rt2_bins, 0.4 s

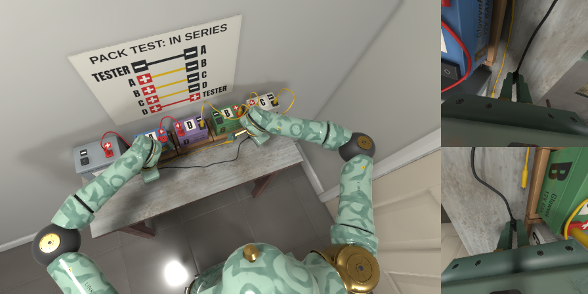R 592 -237 69, 20 -16 -97, 95 27 16, 11. L 581 170 73, 6 20 -98, -99 -9 -8, 10. Base. Camera 255 54 922, 36 -17 -92, -36 -93 4

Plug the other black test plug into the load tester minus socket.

0 121 184 161 180 127 102 255 125 154 166 79 109 152 255 128 128 128
